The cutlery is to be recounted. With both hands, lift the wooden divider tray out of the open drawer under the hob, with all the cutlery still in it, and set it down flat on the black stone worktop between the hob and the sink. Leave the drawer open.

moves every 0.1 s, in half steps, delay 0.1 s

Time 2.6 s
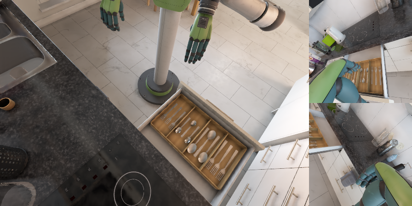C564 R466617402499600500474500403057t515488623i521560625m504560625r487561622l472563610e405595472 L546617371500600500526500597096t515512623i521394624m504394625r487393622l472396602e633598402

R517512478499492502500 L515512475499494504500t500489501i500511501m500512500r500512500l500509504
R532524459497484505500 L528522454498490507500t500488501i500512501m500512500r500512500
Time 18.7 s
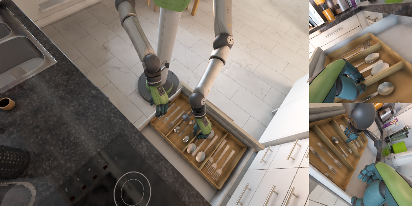C564 R513667324474594477570502429046t515516624i521577625m504578625r488578622l472580609e474607427 L569698299487597482428503570000t515461624i521447625m504446625r488446622l472446609e596632400

L503466497509498510500
L504464499509498510500
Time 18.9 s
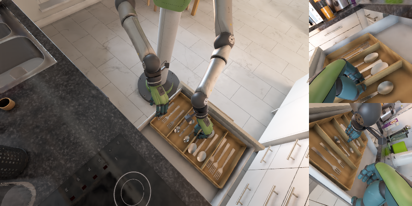C564 R513667324474594477570502429046t515516624i521577625m504578625r488578622l472580609e474607427 L570694298482597486428497569000t515460624i521447625m503446625r487447621l472447609e597630399

L500468500509500508500e512480492
L497474503506500507500l500502499
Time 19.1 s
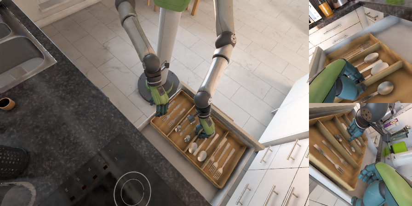C564 R513667324474594477570502429046t515516624i521577625m504578625r488578622l472580609e474607427 L570691298480597488428493569000t515460624i521447625m503446625r487447621l472446609e597629399

L494482508506500505500
L492486509503498503500
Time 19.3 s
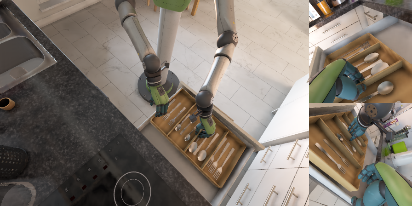C564 R513667324474594477570502429046t515516624i521577625m504578625r488578622l472580609e474607427 L569690299478597491428490569000t515460624i521447625m503446625r487447621l472447609e599627398

L492490509502498501500
L493494506
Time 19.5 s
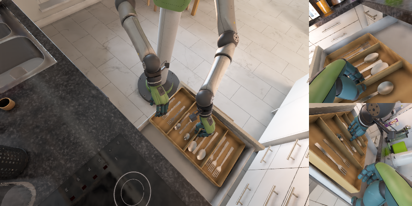C564 R513667324474594477570502429046t515516624i521577625m504578625r488578622l472580609e474607427 L568689300477597491428489569000t515460624i521447625m503446625r487447621l472447609e599627398

hold
L499494502
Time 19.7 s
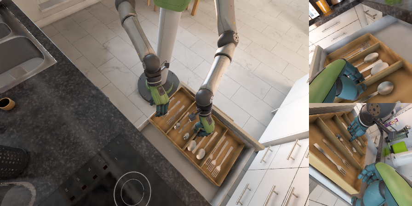C564 R513667324474594477570502429046t515516624i521577625m504578625r488578622l472580609e474607427 L567689300477597492428489569000t515460624i521447625m503446625r487447621l471447609e599627398

hold
hold
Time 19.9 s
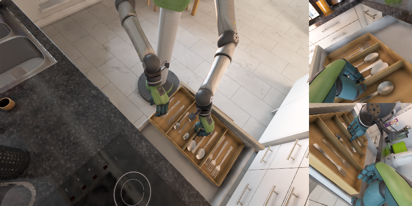C564 R513667324474594477570502429046t515516624i521577625m504578625r488578622l472580609e474607427 L567689301477597492428489569000t515460624i521447625m503446625r487447621l471447609e599627398

R500510500500498500500t500503500i500498500m500498500r500497500l500498500
R501524498499498498500t500505500i500496500m500495500r500495500l500496500
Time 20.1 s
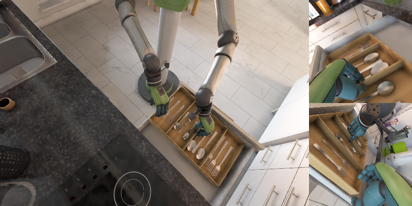C564 R513667324474594477570502429046t515517624i521577625m504578625r488578622l472580609e474607427 L567689301477597492428489569000t515460624i521447625m503446625r487447621l472447609e600627398

R502536499498496499500i500496500r500495500l500496500
R499542502498496499500t500504500i500496500m500495500r500495500l500496500
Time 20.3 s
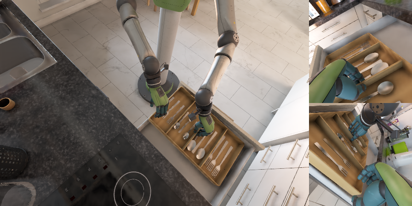C564 R513670324475594477571502429040t515520624i521575625m504574625r488575622l472577609e475609427 L567689301477597492428489569000t515460624i521447625m503446625r487447621l472447609e600627398

R497536503t500503500i500496500m500495500r500495500l500496500 Lt504466481l501502500
R497528505t500503500i500496500r500495500l500495500
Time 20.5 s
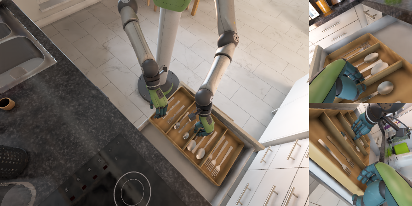C564 R513675324475594476572501430036t515522624i521573625m504572625r488572622l472575609e476612428 L567689301477597492428489569000t515460624i521447625m503446625r487447621l471447609e600627398

R499518502t500503500i500496500m500495500r500495500l500495500
R498514501t500503500i500496500m500496500r500495500l500495500
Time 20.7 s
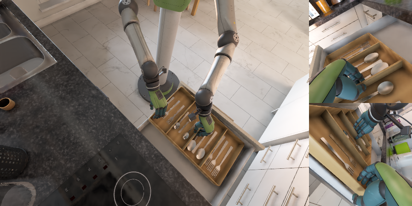C564 R513678324475594475572501430030t515524624i521569625m504568625r488568622l472571609e477614428 L567689301477597492428489569000t515460624i521447625m503446625r487447621l472447610e600627398

R501506502t500503500i500496500m500495500r500495500l501494500
Rt500504500i500496500m500495500r500495500l501494500
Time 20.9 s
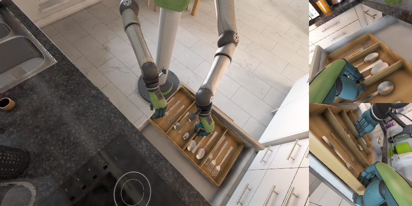C564 R513679324475594475572501431026t515525624i521567625m504565625r488565622l472568609e478614429 L567689301477597492428489569000t515460624i521447625m503446625r487447621l472447610e599627398

Ri500496500m500495500r500495500l500494500
Rt500504500i500496500m500495500r500495500l500495500
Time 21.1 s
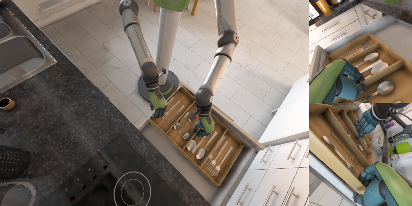C564 R513679325475594475572501431022t515527624i521565625m504563625r488562622l473565609e477614429 L567689301477597492428489569000t515460624i521447625m503446625r487447621l472447610e599627398

Rt500504500i500496500m500495500r500495500l500495500
R498500501t500504500i500496500m500495500r500499500l500494500
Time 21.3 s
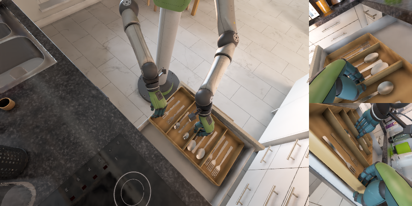C564 R513679324475594475572501431017t515529624i521563625m504560625r488561622l472562609e477614429 L567689301477597492428489569000t515460624i521447625m503446625r487447621l472447610e599627398

Rt500504500i500496500m500495500r500500499l500494500
R498500501t500504500i500496500m500501500l500494500
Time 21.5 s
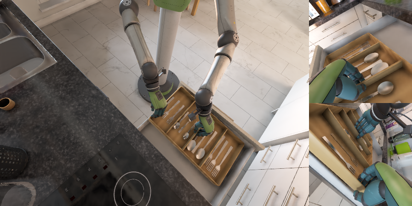C564 R513679324475594475572501431013t515531624i521560625m504558626r488560622l472558610e477614429 L567689301477597492428488569000t515460624i521447625m503447625r487447621l472447610e599627398

Rt500504500i500496500m500501499
Rt500504500i500496500
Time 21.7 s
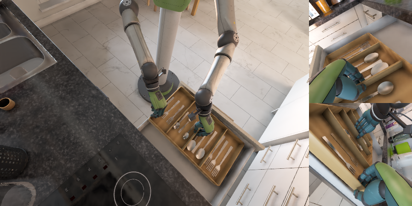C564 R513679324475594475572501431010t515534624i521558625m504559626r488561622l472554610e477614429 L567689301477597492428488569000t515460624i521447625m503447625r487447621l472447610e599627398

Rt499504500i499500500
Rt499504500i500501500
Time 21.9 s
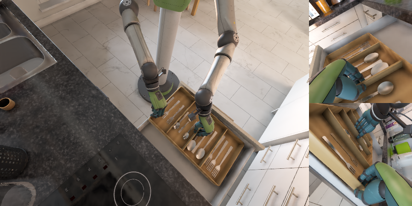C564 R513679324475594475572501431007t516536624i521557626m504559625r488561622l472553610e477614429 L567689301477597492428489569000t515460624i521447625m503447625r487447621l472447610e599627398

Rt500504500
Rt500504500
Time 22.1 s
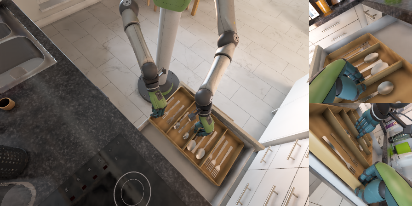C564 R513679324475594475572501431005t515539624i521558626m504560625r488561622l472553610e477614429 L567689301477597492428489569000t515460624i521447625m503447625r487447621l472447610e599627398

Ri500499500l500501500 L500500500t502473488i499515494m501507497r501504498l500502499
Rt501512495i499492497m500496498r500498499l500502500 Lt500491497i500505498m500502499r500502499l500501500
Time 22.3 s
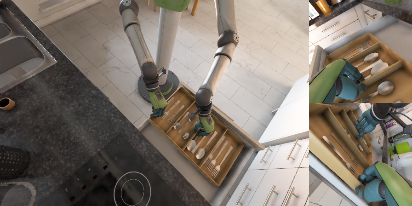C564 R513679324475594475572501431004t515540624i521558626m504560625r488561622l472553610e477614429 L567689301477597492428489569000t515460624i521447625m503447625r487447621l472447610e599627398

Rt503525488i499484494m500492497r500496499 Lt500501500i500499500m500499500r500499500l500499500
Rt505533481i499480491m501489495r500495498 Lt500501500i500499500m500499500r500498500
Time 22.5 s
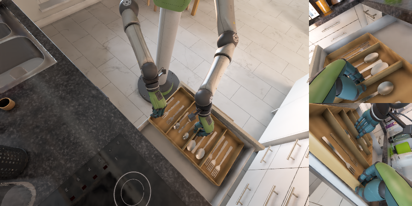C564 R512679324475594475572501431001t515542624i521557625m504559625r487561622l472554609e477614429 L567689301477597492428489569001t515462624i520446625m503446625r487447621l471447610e599627398

Rr501495498 L501498502500500500500t500501500i500498500m500498500r500498500l500497500
Ri497481491r501494498l500499500 L501500502t501501500i500498500m500497500r500497500l500497500
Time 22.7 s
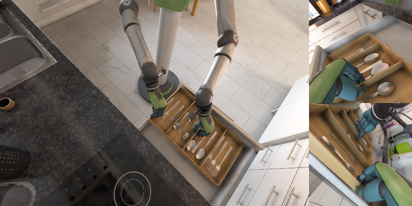C564 R512679325475594476572501431000t516543623i526556625m504558625r487560621l472555610e477614429 L567689300477597492428489569003t515463625i520445626m503445625r488445621l472446610e599627398

Rr501495498 Lt501504500i500494500m500494500r500493500l501494500
Ri490482491r500496499 Lt501511499i500489500m500489500r500491500l500490500
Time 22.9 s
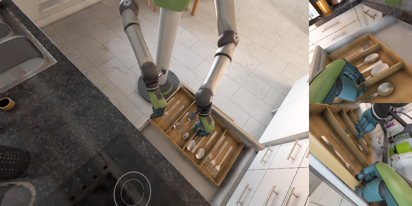C564 R512679325475594475572501430000t517542624i530554625m505557625r488559621l472554610e477614429 L567689301477597492428489569006t515464625i520444625m503443625r487444621l472444610e600627398

Rt502533481i490482491 Lt500516499i500485500m500487500r500487500l499484500
Lt500517500i501483500m500484500r500485500l498482500
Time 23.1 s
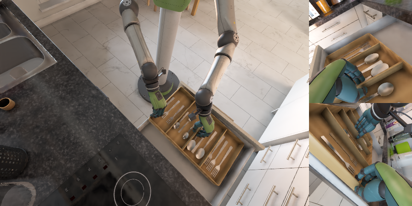C564 R512679325475594475572501430000t517542624i529555625m505557625r488559621l472554609e477614429 L567689301477597492428489569018t515470624i520437625m503437625r487437621l472438610e599627398

L500500500t500511500r500487500l500486500
Rt505532482i502481492r501494498 Lm501493500l501492499
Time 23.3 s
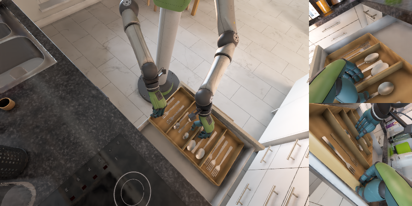C564 R513679325475594475572501431000t514543623i516556625m505558625r487560621l472554609e477614429 L567689301477597492428489569039t515481624i521426626m503427625r487428621l471426610e599627398

hold
hold
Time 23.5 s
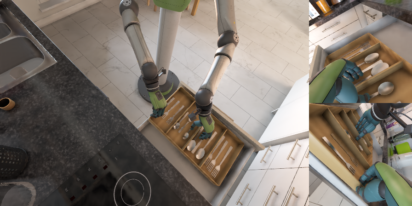C564 R513679325475594475572501431000t515543623i520556625m505558625r488560621l472554609e478614429 L567689301477597492428489569046t515484624i521423625m504423625r487423621l472421609e599627398

hold
hold
hold
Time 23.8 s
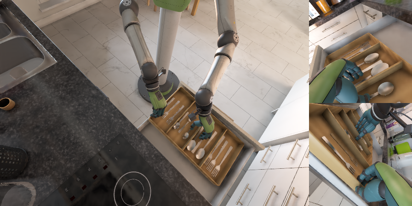C564 R512679325475594475572501431000t515543623i523556625m505558625r488560621l472554609e477614429 L567689301477597492428489569047t515484624i521422625m504423625r487422621l472420609e599627398

L502492499
L502482499
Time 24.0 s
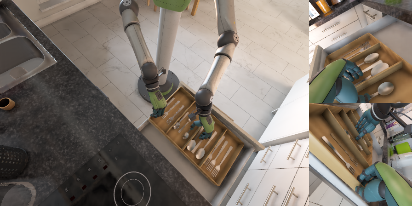C564 R512679325475594475572501431000t515543623i523556625m505558625r488560621l472554609e477614429 L567689301477597492428489569047t515484624i521422625m504423625r487422621l472420609e599627398

Rt505532482i496480491 L505466496
L512454492499500502500
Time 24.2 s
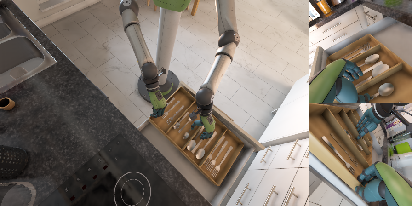C564 R513679325475594475572501431000t515543623i523556625m505558625r488560621l472554609e477614429 L568686300477597492428489569047t515484624i521422625m504423625r487422621l472420609e600627398

L537450483492504509500
L564460477488508514500
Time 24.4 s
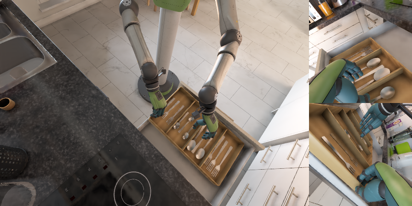C564 R512679325475594475572501431000t516543623i524556625m505558625r488560621l472554609e477614429 L569680299475596491429488569047t515484624i521422625m504423625r487422621l472420609e602625398

L582480474484508517500
L586498472482508518500e563500521
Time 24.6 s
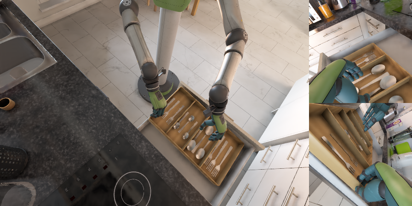C564 R513679325475594475572501431000t516543623i524556625m505558625r488559621l472554609e477614429 L577676296469594486432488572047t515484624i521422625m504423625r487422621l472420609e609625399

L582508475484508515500
L571506479487508512500
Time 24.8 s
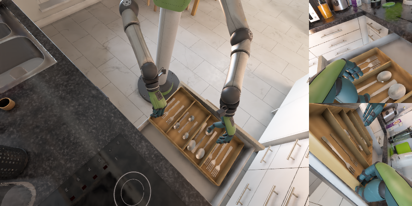C564 R513679325475594475572501431000t516543623i524556625m505558625r488560621l472554609e477614429 L589677292461590480435489575047t515484624i521422625m504423625r487422621l472420609e618625402

L551506483490506509500
L536504487493502506500
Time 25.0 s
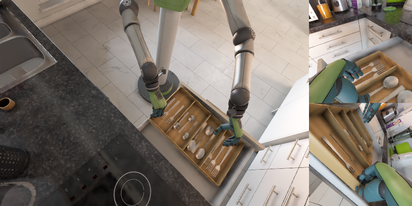C564 R512679325475594475572501431000t516543623i524556625m505558625r488560621l472554609e477614429 L593677290458588479437489577047t515484624i521422625m504423625r487422621l472420609e619625403

L519502494497500503500
hold
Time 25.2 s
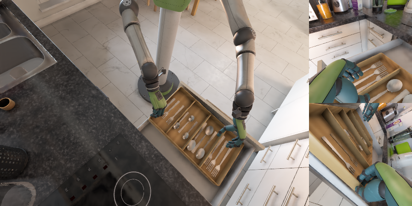C564 R512679325475594475572501431000t516543623i524556625m505558625r488560621l472554609e477614429 L596678289456587477438489578047t515484624i521422625m504423625r487422621l472420609e620625403

hold
hold
hold
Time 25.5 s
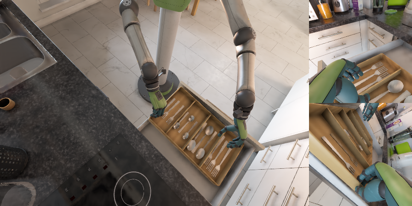C564 R512679325475594475572501431000t516543623i524556625m505558625r488560621l472554609e477614429 L597678289456587477438489578047t515484624i521422625m504423625r487422621l472420609e621625403

L497514503498500501500t500497501i500503500m500503500r500503500l500504500
L495530504t500495501i500505500m500505500r500505500l500507500
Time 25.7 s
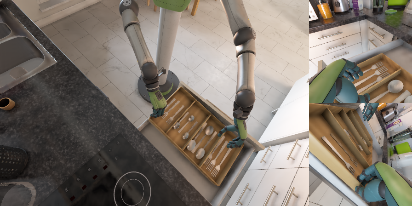C564 R512679325475594475572501431000t516543623i524556625m505558625r488560621l472554609e477614429 L597678289456587477438490578046t515484624i521422625m504423625r487423621l472420609e621625403

L493544504498500499500t500495500i500505500m500505500
Rt505532482i496480490 L491550505t500495500i500505500m500505500r500505500l500506500
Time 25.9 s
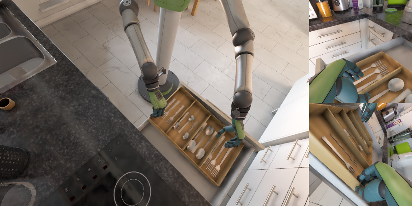C564 R513679325475594475572501431000t516543623i524556625m505558625r488560621l472554609e477614429 L596682289456587476438490578040t515481625i521426625m504426625r487426621l472425609e620626404

L493548506t500495500i500505500m500505500r500505500l500506500
L497538505i500505500m500505500r500505500l500505500
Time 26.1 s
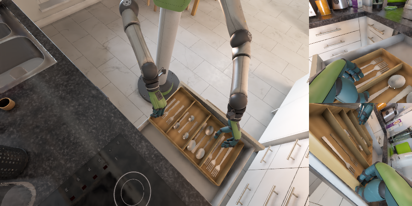C564 R513679325475594475572501431000t516543623i522556625m505558625r488560621l472554609e477614429 L595688290457587475438491578034t516478625i521429625m504429625r487429621l472429609e618629404

L497526503t499495500i500505500m500505500r500505500l500505500
L498516501t499495500i500505500m500505500r500505500l500505500
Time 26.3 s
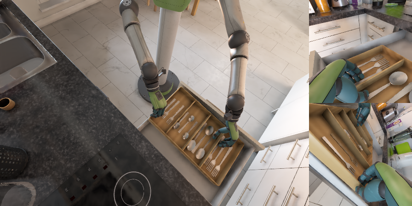C564 R513679325475594475572501431000t515543623i520556625m505558625r488560621l472554609e477614429 L595692290457587475438491578029t516476625i521432626m504432625r487432621l472432609e617630404

Lt500494500i500505500m500505500r500505500l500505500
Lt500494500i500506500m500505500r500505500l500505500
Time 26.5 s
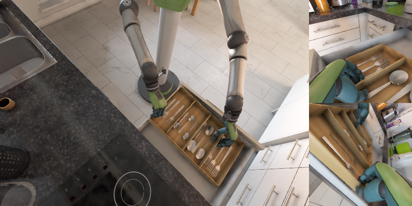C564 R513679325475594475572501431000t515543623i520556625m505558625r488560621l472554609e477614429 L595693290457587475438491578022t515472625i521435626m504435626r488435621l472435609e616631404

Lt500495500i500506500m500505500r500505500l500504500
Lt500494500i500506500m500505500r500505500l500505500
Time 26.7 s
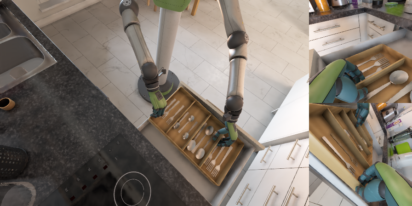C564 R513679325475594475572501431000t515543623i520556625m505558625r488560621l472554609e477614429 L595693290457587475438491578016t515469625i521438626m504438626r488438621l472438609e615631404

Lt500494500i500506500m500505500r500505500l500504500
Lt500494500i500501500m500506500r500505500l500505500
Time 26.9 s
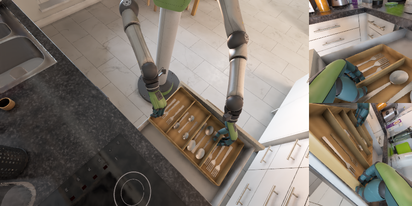C564 R513679325475594475572501431000t515543623i520556625m505558625r488560621l472554609e477614429 L595693290457587475438491578010t515466625i521441626m504441626r488441621l472441609e615631404

Lt500494499m500506499r500505500l500505500
Rt506531483i499481491r501493497 Lt500494500m500503500r500505500l500504500
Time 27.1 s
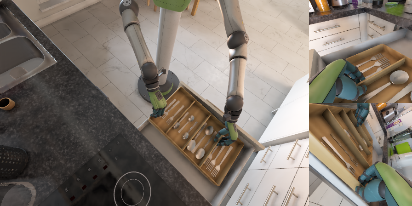C564 R512679325475594476572501431000t515543623i520556625m505558625r488560621l472554609e477614429 L595693290457587475438491578004t515462625i521441626m504444626r488444622l472444609e616631404

Lt500495498i499506498m500502498r500506500l500504500
Lt502483493i499514496m500506497
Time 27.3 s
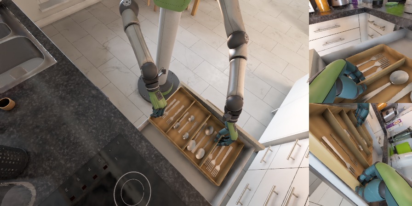C564 R512679325475594475572501431000t517542623i525555625m505558625r488559621l472554609e477614429 L595693290457587475438491578002t515460625i521441626m504445626r487447622l472446609e615631404

Rt503532482i493480490r500495498 L498500501t504470484i499520492m500510495r501504498
Lt505465480i499521490m501511494r501506497
